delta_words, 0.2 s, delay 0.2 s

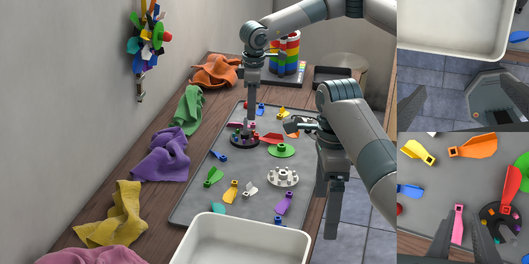R 165 989 1795, 1 100 0, -12 0 -99, 27. L 258 820 1075, 0 100 0, 3 0 100, 128. Camera 1048, 0 51 86, 100 0 0

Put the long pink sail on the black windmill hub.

R left 3 down 15 away 10 tipaway 0 L right 0 tipaway 0
